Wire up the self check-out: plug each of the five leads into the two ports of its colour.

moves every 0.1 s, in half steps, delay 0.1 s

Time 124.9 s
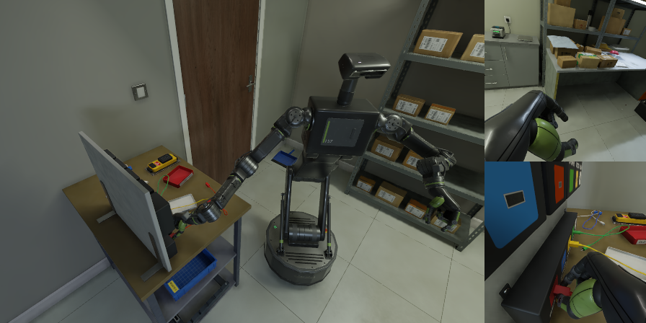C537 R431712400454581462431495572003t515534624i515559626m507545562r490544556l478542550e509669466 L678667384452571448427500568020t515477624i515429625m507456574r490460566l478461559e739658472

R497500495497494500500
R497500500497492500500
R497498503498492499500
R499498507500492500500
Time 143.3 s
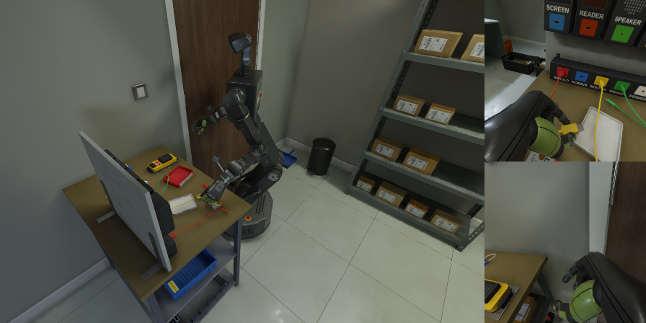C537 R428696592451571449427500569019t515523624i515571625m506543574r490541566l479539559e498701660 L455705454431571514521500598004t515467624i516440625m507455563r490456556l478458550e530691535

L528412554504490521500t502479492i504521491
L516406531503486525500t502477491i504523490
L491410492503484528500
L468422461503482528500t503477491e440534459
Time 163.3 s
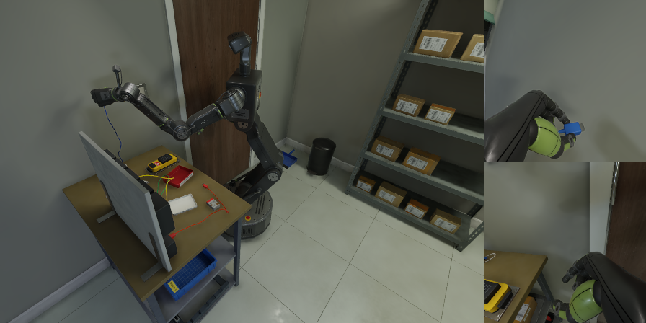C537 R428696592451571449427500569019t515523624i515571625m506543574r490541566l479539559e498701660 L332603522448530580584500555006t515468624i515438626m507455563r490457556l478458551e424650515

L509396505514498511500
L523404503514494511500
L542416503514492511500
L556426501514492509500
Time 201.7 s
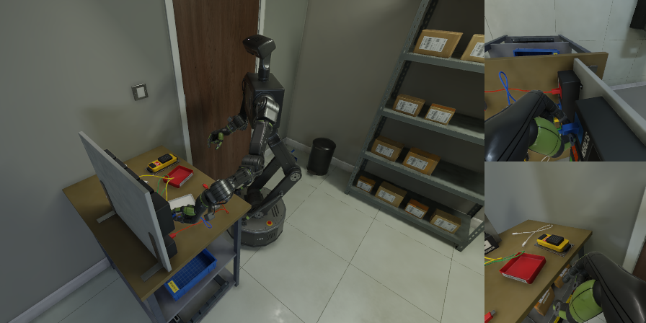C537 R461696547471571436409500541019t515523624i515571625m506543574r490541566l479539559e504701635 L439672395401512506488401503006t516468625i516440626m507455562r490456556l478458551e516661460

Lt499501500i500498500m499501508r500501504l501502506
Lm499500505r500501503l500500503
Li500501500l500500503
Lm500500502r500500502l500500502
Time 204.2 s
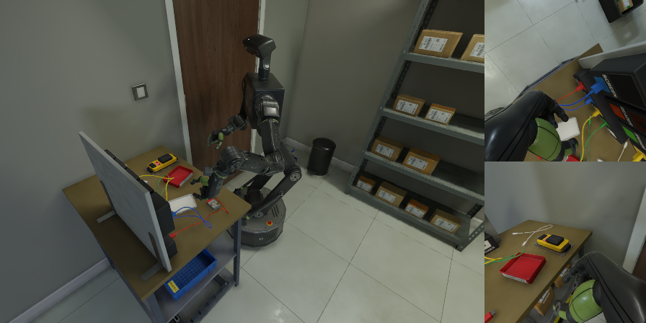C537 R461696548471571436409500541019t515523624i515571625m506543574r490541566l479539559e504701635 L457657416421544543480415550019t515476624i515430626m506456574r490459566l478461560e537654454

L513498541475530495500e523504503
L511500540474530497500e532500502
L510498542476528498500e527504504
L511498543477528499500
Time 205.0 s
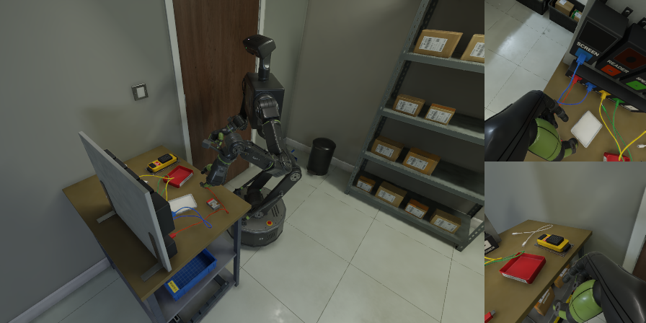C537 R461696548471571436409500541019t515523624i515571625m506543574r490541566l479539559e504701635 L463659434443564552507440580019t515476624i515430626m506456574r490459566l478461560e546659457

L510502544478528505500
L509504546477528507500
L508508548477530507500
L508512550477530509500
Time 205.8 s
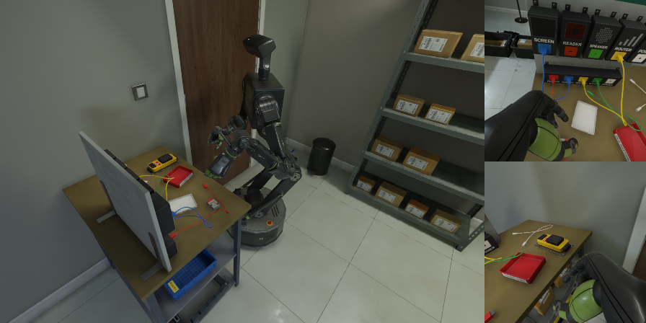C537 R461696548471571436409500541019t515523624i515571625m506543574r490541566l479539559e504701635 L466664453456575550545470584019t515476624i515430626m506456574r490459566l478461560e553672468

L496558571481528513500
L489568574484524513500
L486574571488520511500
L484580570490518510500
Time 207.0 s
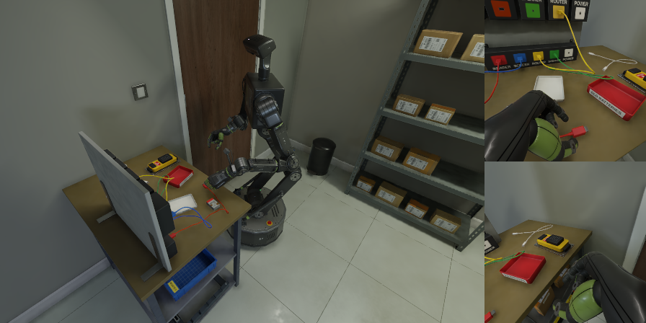C537 R461696548471571436409500541019t515523624i515571625m506543574r490541566l479539559e504701635 L461713487458577548575500566019t515476624i515430626m506456574r490459566l478461560e569691506

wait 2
L500498500
hold
L496502502
L489506507
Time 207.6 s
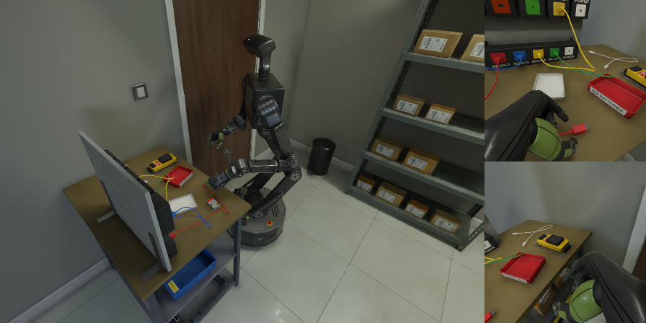C537 R461696548471571436409500541019t515523624i515571625m506543574r490541566l479539559e504701635 L461714486458577547575500566019t515476624i515430626m506456574r490459566l478461560e569691507

L481512510
L472520516
L472526516
L479532514
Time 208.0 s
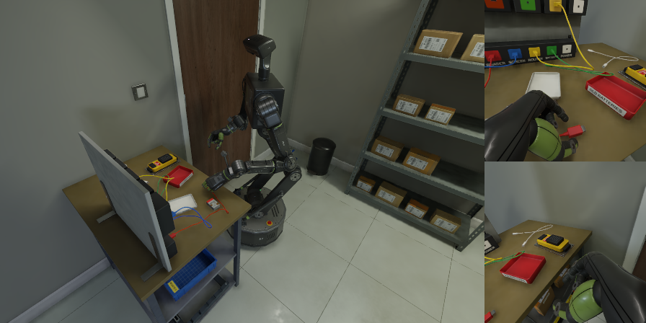C537 R461696548471571436409500541019t515523624i515571625m506543574r490541566l479539559e504701635 L457718489458577548575500566019t515476624i515430626m506456574r490459566l478461560e566693508

L488528508
L495520506
L497512503
L500508503t499500500
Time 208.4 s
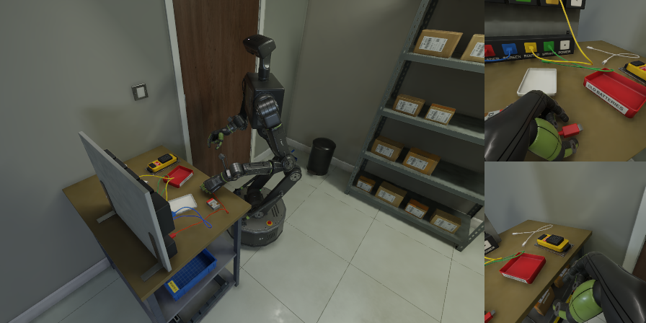C537 R461696548471571436409500541019t515523624i515571625m506543574r490541566l479539559e504701635 L454723490458577547575501566019t516477624i516430626m506456574r490459566l478461560e564695510

L500508503500500497500t498494500i499505500
Lt498495500
Lt498494500i499506500
Lt499495500i500508500
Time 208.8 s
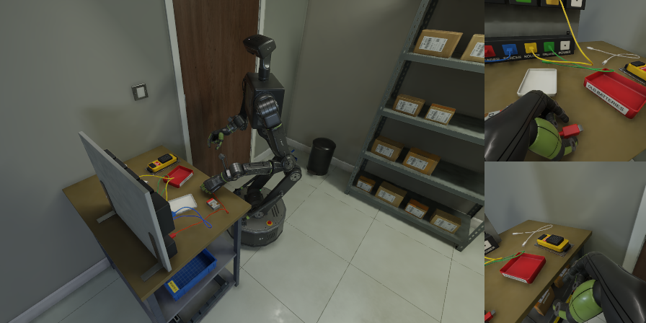C537 R461696548471571436409500541019t515523624i515571625m506543574r490541566l479539559e504701634 L454722490457577547575501566014t516473625i515432626m506456574r490459566l478461560e563695510

Lt499495500i500508499
Lt499495500i501510499
Lt499495500i501510499
L501508506500500497500t498495499
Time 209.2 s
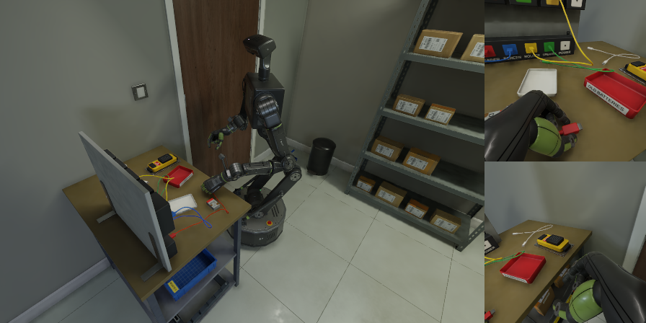C537 R461696548471571436409500541019t515523624i515571625m506543574r490541566l479539559e504701634 L454723490457577547575501566006t517468625i516439626m506456574r490459566l478461560e563695510

Lt499494498i501508497
Lt500484494i502516493m500500497r500500498l501499498
Lt501475490i504524489r500500497
Lt501474490i504525489m500500497l501500497
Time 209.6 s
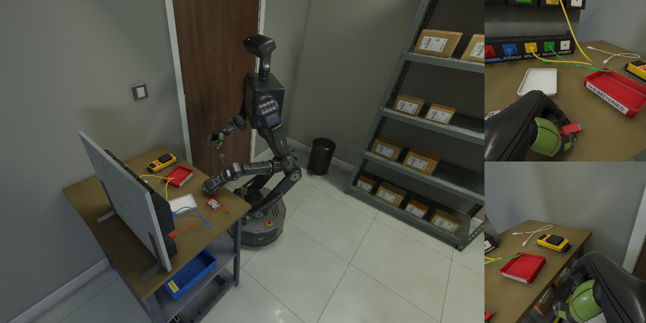C537 R461696548471571436409500541019t515523624i515571625m506543574r490541566l479539559e504701634 L454723490458578547575501566004t517467624i516441625m506456573r490459565l479461559e563695510

Lm500500497r500500497l501500497
Lm500500497r500500497
L502508504m500500497l500500498
Lm500500497r500500497l500500498
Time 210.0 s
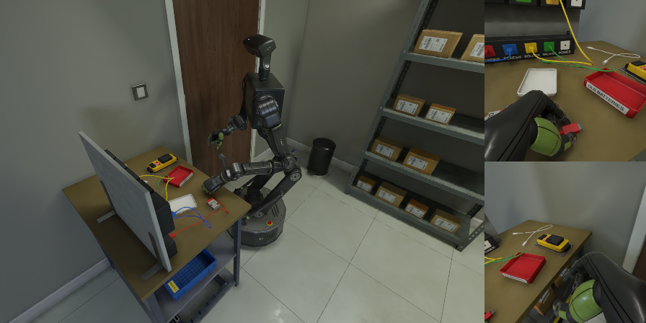C537 R461696548471571436409500541019t515523624i515571625m506543574r490541566l479539559e504701634 L454723490457578547575501566003t517467624i516441625m506456569r490460561l479461555e563695511

hold
Lm500500497r500499497l500499498
hold
Lm500500497l500499498
Lr499499499
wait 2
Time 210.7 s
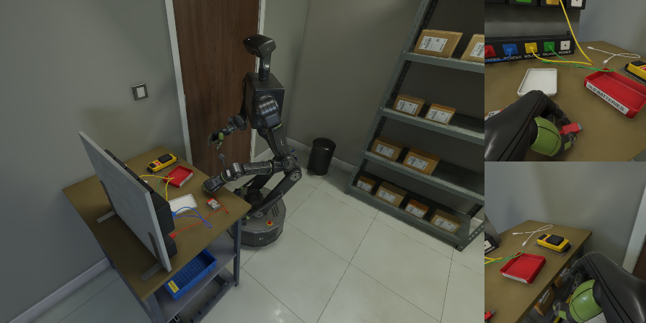C537 R461696548471571436409500541019t515523624i515571625m506543574r490541566l479539559e504701634 L454723490457578547575501566003t517467624i516441625m506456563r490458557l478459552e564695511

L500496503m500499499r500499499l500499499
L500484503500500500500
L500466500500498503500
L504454498503496503500t501482494i503518493r500499499
L511440493505492504500t500489496i501512496
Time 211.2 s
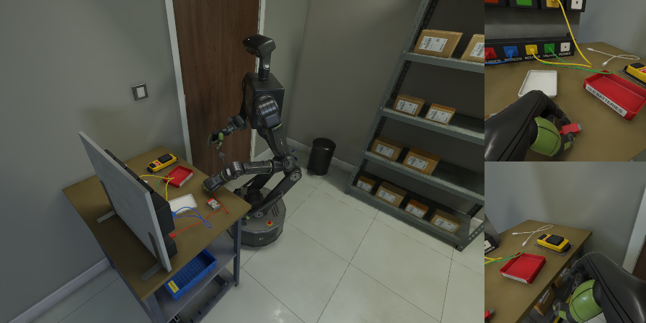C537 R461696547471571436409500541019t515523624i515571625m506543574r490541566l479539559e504701634 L454720490457577547574501567004t516467624i516441626m506455563r490457556l478458551e564695510

L516426490506488505500
L518412484508482506500
L521402478509478508500i502512496
L518402468510474510500t501487496i502513495
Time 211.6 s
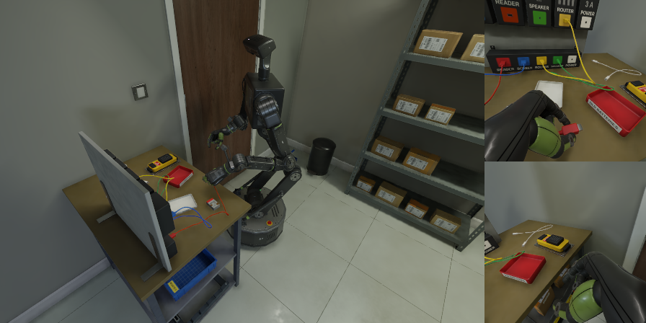C537 R461696548471571436409500541019t515523624i515571625m506543574r490541566l479539559e504701635 L457704487450574546568501573005t516467624i516441626m506455562r490457555l478458551e565694511

L513408459510470510500t502484495i503516494
L508422449507466511500t502481494i503518493
L504434444505464509500t502484495i503516495
L500444440505464509500t501486496i502513496
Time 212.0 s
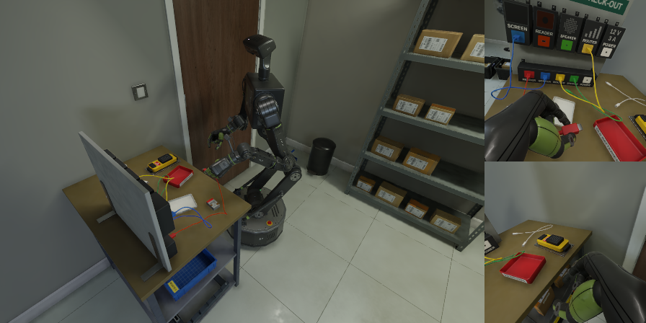C537 R461696548471571436409500541019t515523624i515571625m506543574r490541566l479539559e504701635 L460685478435567538550500586004t516467624i516441625m506455562r490457555l478458551e561696510

L497450441504464508500t501489497i502512496
L494456441502462507500
L493458442501462506500
L489464447499462504500t501486496i502513495
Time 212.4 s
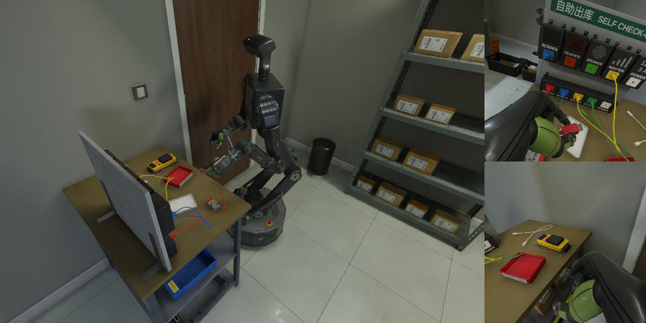C537 R461696548471571436409500541019t515523624i515571625m506543574r490541566l479539559e504701635 L459674464423561520525500597005t516467624i516441626m506455562r490457555l478458551e550698507

L485468449499462502500t502488496i502512496
L480474452500462500500t502486496i502513496
L477478455500462497500t502488496i502512496
L473484460499462494500t501488497
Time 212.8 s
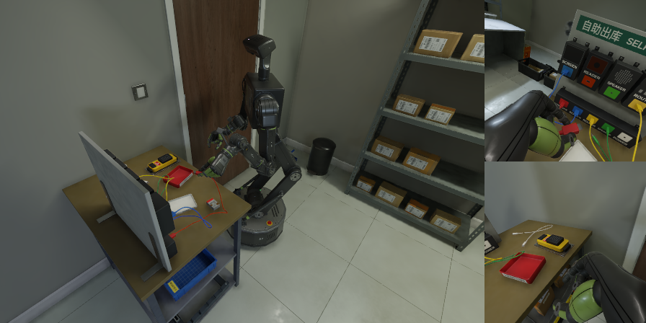C537 R461696548471571436409500541019t515523624i515571625m506543574r490541566l479539559e504701635 L456667451420559498497500600005t516467624i516441626m506455562r490457555l478458551e535699503

L471488463499464492500
L467492465500464490500
L464496468502464488500
L463500472503464487500e430472482
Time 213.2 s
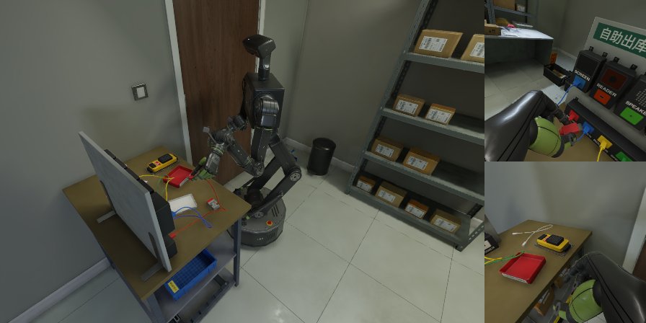C537 R461696548471571436409500541019t515523624i515571625m506543574r490541566l479539559e504701635 L450665442426564477470500596005t516467625i516441626m506455562r490457555l478458551e519696500

L460502473504464485500
L462502471506464487500
L458504469506466487500
L449506461506466487500
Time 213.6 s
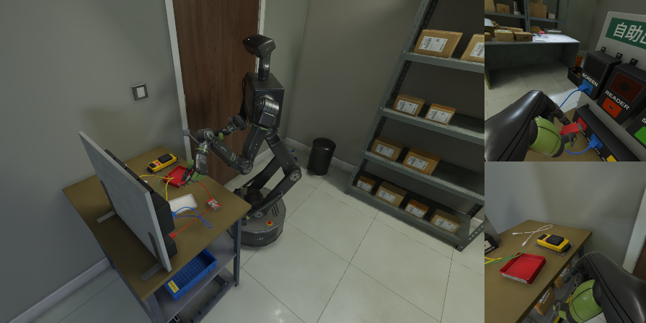C537 R461696547471571436409500541019t515523624i515571625m506543574r490541566l479539559e504701635 L442667434441571461446501584005t516467625i516441626m506455562r490457555l478458551e503689497

L440506451506468489500
L437508444506478492500t501487496i502513496
L443510443504488495500t501484494i502516494
L459508456t502481493i503518493
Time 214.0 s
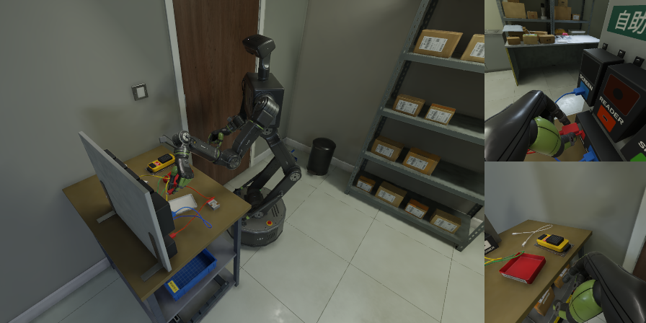C537 R460696548471571436409500541019t515523624i515571625m506543574r490541566l479539559e504701635 L430669423457577454429503570005t516467625i516441626m506455562r490457555l478458551e487677494

L476504473t502480492i504521491
L490502490t502478491i504523490
L498498499t501485495i503516494
Lt501489497i499512496
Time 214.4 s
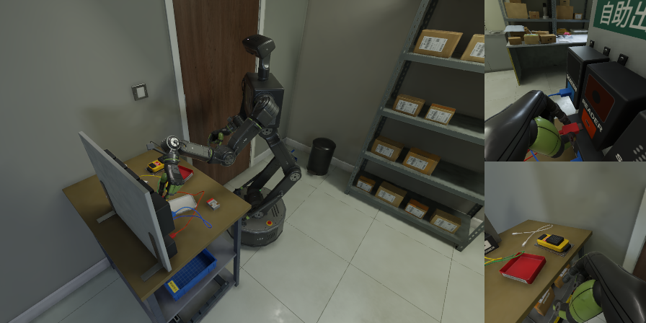C537 R461696547471571436409500541019t515523624i515571625m506543574r490541566l479539559e504701635 L424670416459578453427503569004t516466624i518441626m506455562r490457555l478458551e483671491

hold
Lt503489497
Li502512496
hold
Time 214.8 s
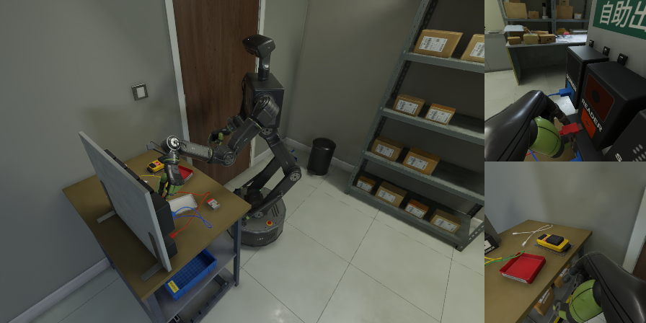C537 R461696548471571436409500541019t515523624i515571625m506543574r490541566l479539559e504701635 L424670416459578453427503569005t516467624i516441626m506455562r490457555l478458551e483671491

hold
L500496500500498500500
L497496495
L495496491502498501500
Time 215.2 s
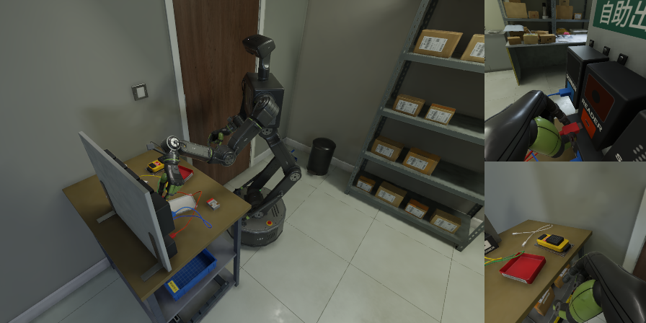C537 R461696548471571436409500541019t515523624i515571625m506543574r490541566l479539559e504701635 L424671416459578453427503568005t517467624i516441626m506455562r490457555l478458551e482671491

L495496491502498501500
L494494492
L495496493500498500500
L495496496500496500500
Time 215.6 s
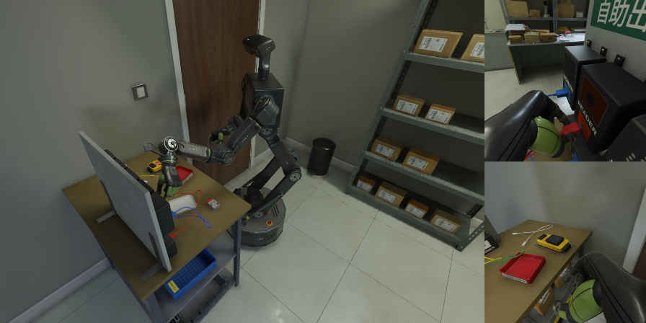C537 R460696547471571436409500541019t515523624i515571625m506543574r490541566l479539559e504701635 L422670413459578453426502567005t517467624i516441626m506455562r490457555l478458551e481668490

L496494499499494502500
L496496499499494502500t501486496i502514495
Lt502484495i503516494
Lt502481494i503519493
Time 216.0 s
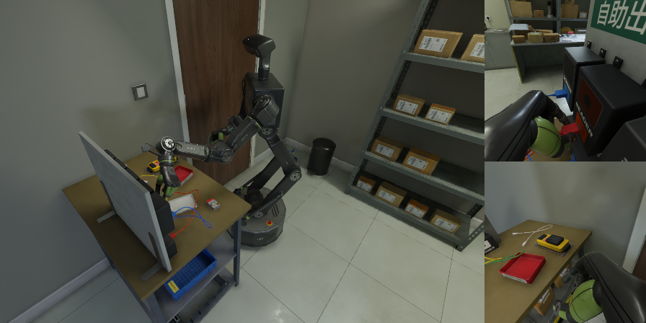C537 R461696548471571436409500541019t515523624i515571625m506543574r490541566l479539559e504701635 L421670412461578451424502565005t516467624i516441626m506455562r490457555l478458551e479666490

Lt503479492i504521491
Lt503476491i504524490
Lt504475490i505525489
Li503526488
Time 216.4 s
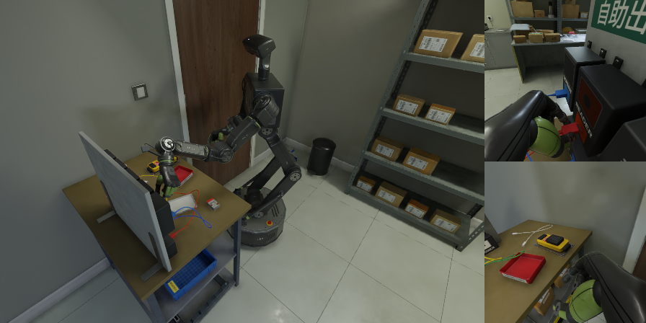C537 R461696548471571436409500541019t515523624i515571625m506543574r490541566l479539559e504701635 L421670412461578451423502564004t516466624i517441626m506455562r490457555l478458551e479666490

hold
hold
L497498500500500500500
L493500499500498500500
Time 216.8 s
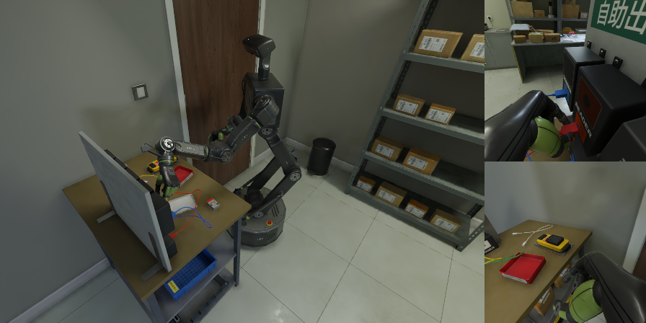C537 R460696548471571436409500541019t515523624i515571625m506543574r490541566l479539559e504701635 L421670412461578451423502564004t516466624i516441626m506455562r490457555l478458551e479666490

L490500500500496500500
L488500498
L488498498499498502500
hold
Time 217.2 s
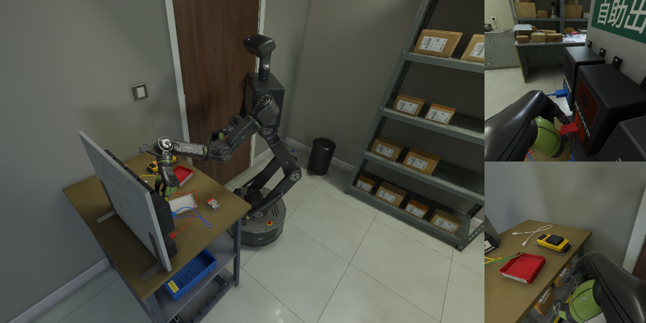C537 R461696548471571436409500541019t515523624i515571625m506543574r490541566l479539559e504701635 L421670412463579451422502562003t515466624i515440626m506455562r490457555l478458551e477664490

L491500498
hold
hold
Lt506477491i505526489
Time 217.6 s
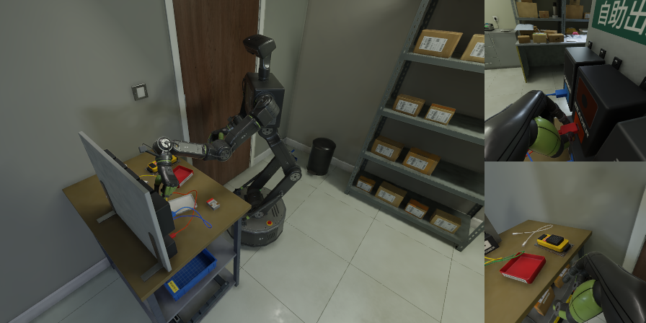C537 R461696548471571436409500541019t515523624i515571625m506543574r490541566l479539559e504701635 L420670412463578450421502561003t515465624i515440626m506455562r490457555l478458551e477663490

hold
hold
L488502496500500500500
L486502491500498500500
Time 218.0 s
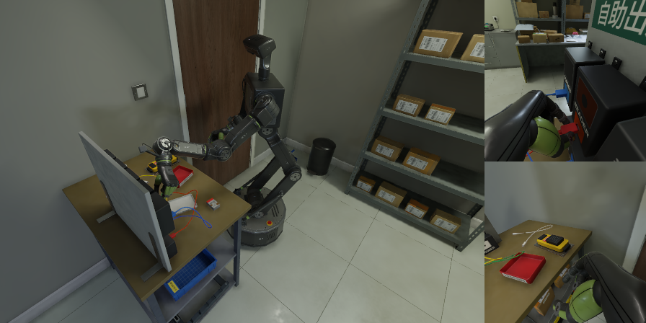C537 R461696548471571436409500541019t515523624i515571625m506543574r490541566l479539559e504701635 L420670412463578450421502561003t515465624i515440626m506455562r490457555l478458551e477663490

hold
hold
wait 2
L491500495
L491500492
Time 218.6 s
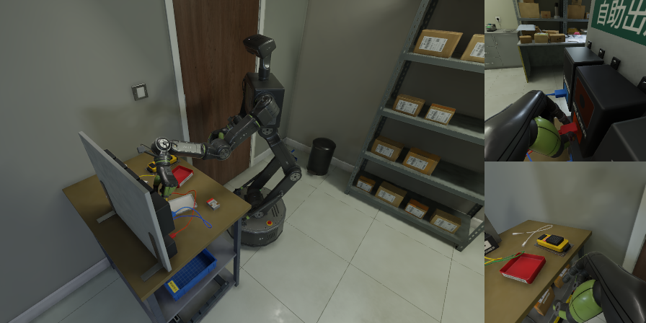C537 R461696548471571436409500541019t515523624i515571625m506543574r490541566l479539559e504701635 L420670411464578449420502560003t515465624i515440626m506455562r490457555l478458551e476662490

L492500491499500502500
hold
hold
Lt508477491
